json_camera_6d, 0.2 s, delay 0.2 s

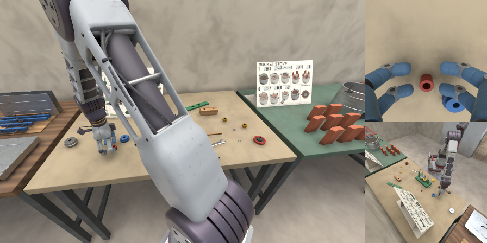R -344 126 687, 0 80 60, -31 -57 76, 39, tips 19 -28 130, 18 27 130, -18 27 131, -18 -27 131. Head -56 37. Camera 530, 0 -80 -60
{"arm": {"position": [-0.344, 0.126, 0.687], "rotation": [-0.950, 0.191, -0.249, -0.314, -0.572, 0.758], "gripper": 0.039, "thumb": [0.019, -0.028, 0.130], "index": [0.018, 0.027, 0.130], "middle": [-0.018, 0.027, 0.131], "ring": [-0.018, -0.027, 0.131]}, "head": [-0.969, 0.646]}

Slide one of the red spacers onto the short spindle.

{"arm": {"position": [-0.344, 0.137, 0.696], "rotation": [-0.949, 0.190, -0.250, -0.314, -0.573, 0.757], "gripper": 0.036, "thumb": [0.019, -0.026, 0.131], "index": [0.018, 0.026, 0.130], "middle": [-0.018, 0.026, 0.130], "ring": [-0.018, -0.026, 0.131]}, "head": [-0.966, 0.646]}
